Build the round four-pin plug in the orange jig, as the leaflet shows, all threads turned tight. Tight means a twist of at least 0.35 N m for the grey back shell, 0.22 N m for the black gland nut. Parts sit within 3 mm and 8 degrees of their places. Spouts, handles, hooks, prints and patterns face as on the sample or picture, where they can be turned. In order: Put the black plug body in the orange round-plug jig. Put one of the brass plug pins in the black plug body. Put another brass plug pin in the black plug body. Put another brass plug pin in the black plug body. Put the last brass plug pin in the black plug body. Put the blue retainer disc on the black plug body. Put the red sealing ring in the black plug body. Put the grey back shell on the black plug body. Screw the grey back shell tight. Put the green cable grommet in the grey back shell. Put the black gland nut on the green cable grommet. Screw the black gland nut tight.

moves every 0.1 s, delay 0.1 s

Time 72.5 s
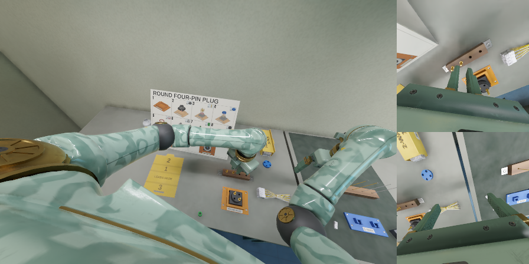C550 R611623299500600500597500475110e559594255 L542639311499600499555500417017e470586317 E528550

hold
hold
hold
L500507500
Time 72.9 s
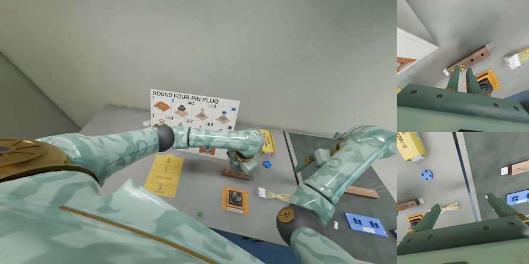C550 R611623299500600500597500475110e559594256 L542641312500600500555500417017e469587316 E528550

L500514500
L500515499
L500513499
hold
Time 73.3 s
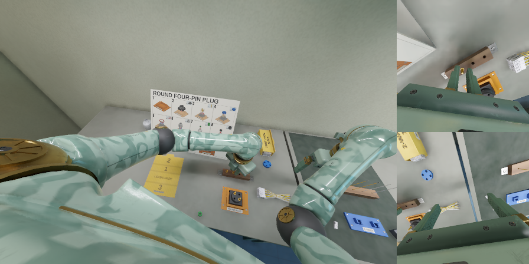C550 R611623299500600500597500475110e559594256 L542646312500600500555500417017e469588315 E528550

L500502500
L500500500
L500500500500500500483
hold
hold
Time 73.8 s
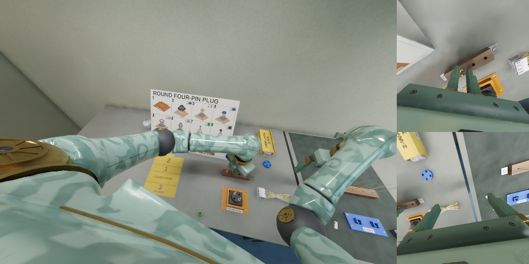C550 R611623299500600500597500475110e559594256 L542647312500600500555500417014e469589314 E528550

hold
L499494499
L499485499
L500475496
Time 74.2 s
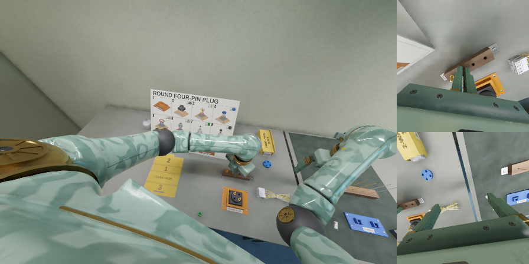C550 R611623299500600500597500475110e559594256 L542646312500600500555500417005e469589314 E528550

L501466489
L501468476
L502479461
L502492455
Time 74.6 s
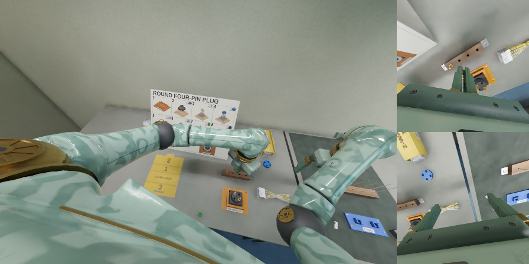C550 R611623299500600500597500475110e559594256 L542634307501600500555500417005e470584318 E528550

L502502456e513508488
L502508466
L501511479
L500509491
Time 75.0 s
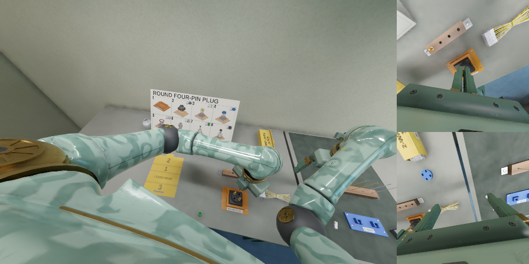C550 R611623299500600500597500475110e559594256 L543634290500600500555500417005e475586314 E528550

hold
L500501499
hold
hold
L500503500
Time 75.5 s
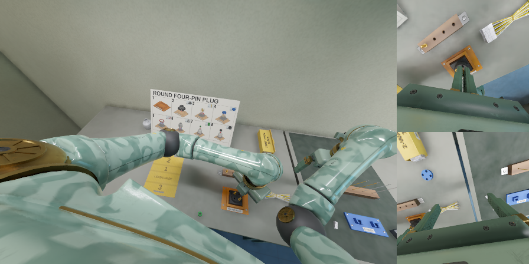C550 R611623299500600500597500475110e559594256 L543636287500600500555500417005e475588312 E528550

L500506500
L499509499
L499510499
L500510499
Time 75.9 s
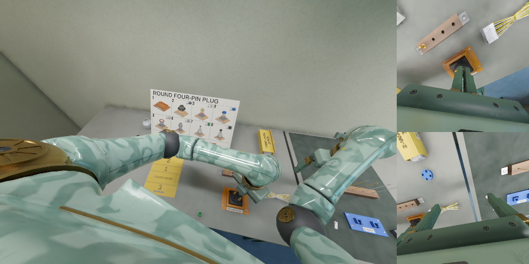C550 R611623299500600500597500475110e559594256 L543639287500600500555500417005e475589311 E528550

L500508500
L500505500
hold
hold
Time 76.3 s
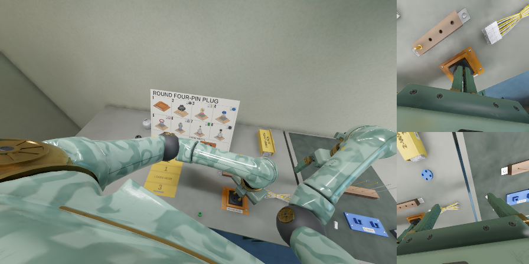C550 R611623299500600500597500475110e559594256 L543642288500600500555500417005e474591310 E528550

L500500500500500500512
hold
hold
L499500499
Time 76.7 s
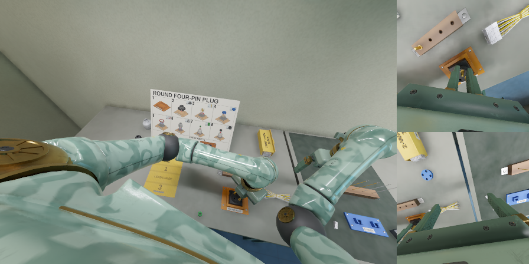C550 R611623299500600500597500475110e559594256 L543642288500600500555500417017e474591310 E528550

L499494499
L500485499
L499478505
L495476514
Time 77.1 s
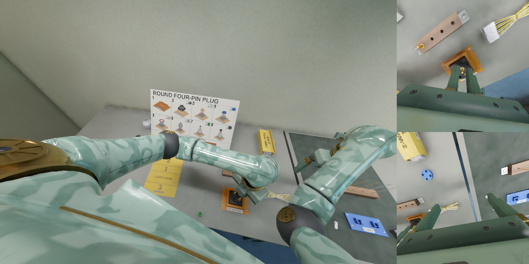C550 R611623299500600500597500475110e559594256 L543638287500600500555500417017e475589311 E528550

L489485525e487492514
L484502537e477500509
L483514541e474505506
L484516540e476504504
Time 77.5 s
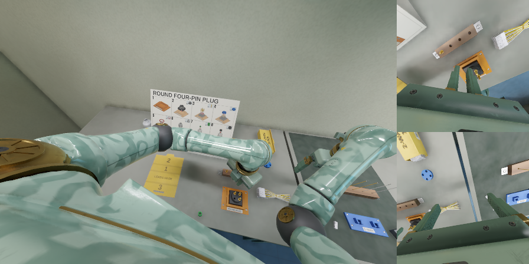C550 R611623299500600500597500475110e559594256 L538635300500600500555500417017e469586316 E528550

L486513532
L490508522
L494505512
L498502505
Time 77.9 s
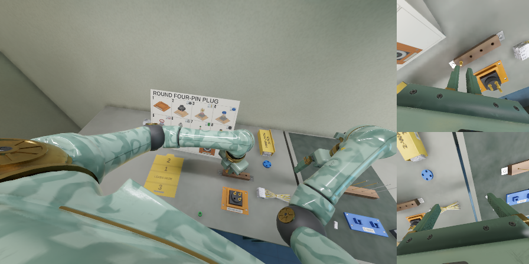C550 R611623299500600500597500475110e559594256 L533640312500600500555500417017e461588318 E528550

hold
hold
hold
L500507500
L500514500
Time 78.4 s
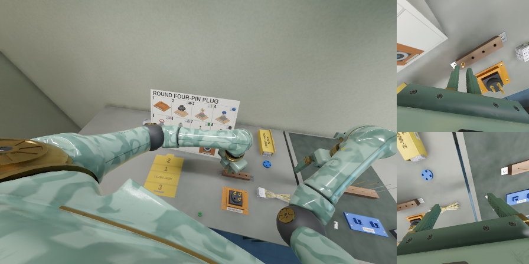C550 R611623299500600500597500475110e559594256 L533641313500600500555500417017e461588318 E528550

L500515500
L500512499
L500507499
hold
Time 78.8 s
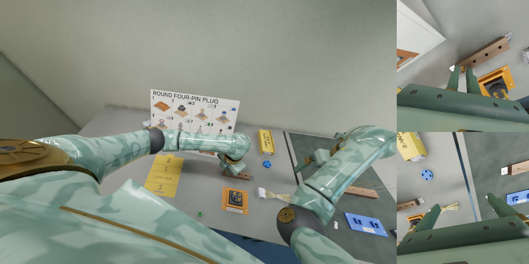C550 R611623299500600500597500475110e559594256 L533647313500600500555500417017e461590316 E528550

L500500500
L500500500500500500483
hold
hold
hold
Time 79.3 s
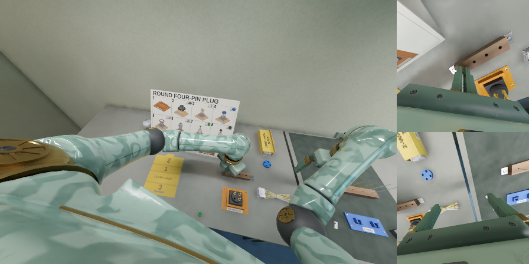C550 R611623299500600500597500475110e559594256 L533647313500600500555500417005e461590316 E528550

L499498500
L499489500
L500479497
L502470486
L503466473
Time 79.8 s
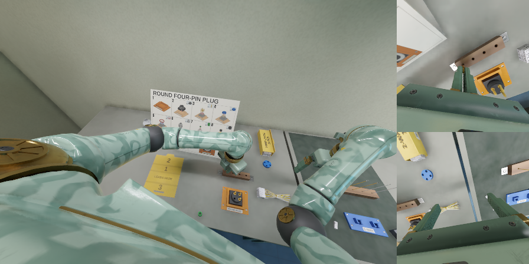C550 R611623299500600500597500475110e559594255 L533641312500600500555500417005e460589317 E528550

L504466462
L505470455
L505475452e525489500
L505482453e525493496
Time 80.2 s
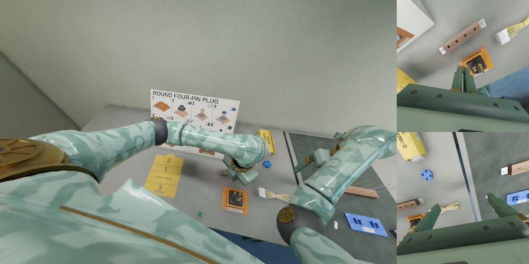C550 R611623299500600500597500475110e559594256 L535628296501600501555500417005e466583320 E528550

L503505465e515507489
L501527480e502520483
L500530492e495522484
L500521497
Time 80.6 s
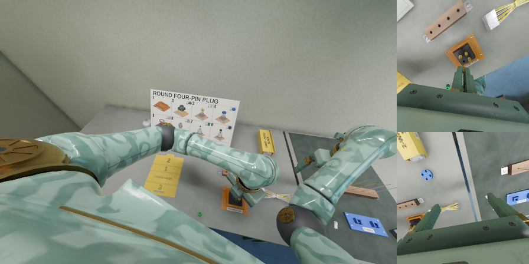C550 R611623299500600500597500475110e559594256 L536633283500600500555500417005e472585316 E528550

L500511499
hold
hold
hold
L500503500
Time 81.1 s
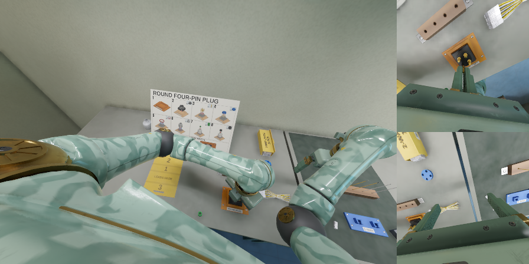C550 R611623299500600500597500475110e559594256 L536637283500600500555500417005e471589313 E528550

L500506500
L499509499
L499510499
L500509499
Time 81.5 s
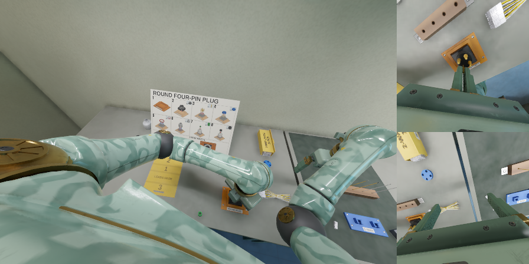C550 R611623299500600500597500475110e559594256 L536640283500600500555500417005e470590312 E528550

L500508500
hold
hold
hold
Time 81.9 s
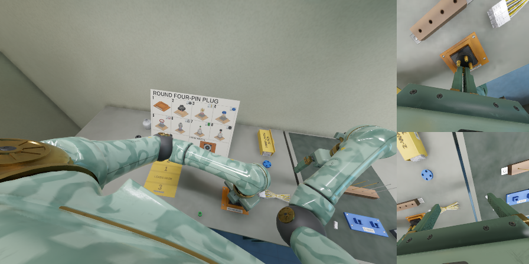C550 R611623299500600500597500475110e559594256 L536642283500600500555500417005e469592311 E528550

R493505506500500500460 L500500499500500500512
R485511514500499500460
R477518523500499500460
R471522530501498500484 L500498500
